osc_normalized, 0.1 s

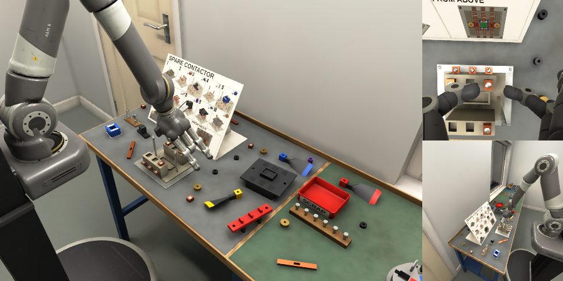R 459 -146 83, 27 -1 -96, -6 -100 0, 37, tips 0 -33 159, 30 113 166, 0 28 161, -30 110 167. Base. Camera -163 -877 831, 58 55 -60, 68 -74 -1

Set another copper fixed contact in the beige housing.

[-0.020, -0.071, 0.047, 0.016, 0.021, -0.160, 0.45, 0.000, 0.000, 0.000, 0.000, 0.010, -0.003, 0.000, 0.000, 0.000, 0.000, 0.011, -0.004, 0.000, 0.000, 0.000]
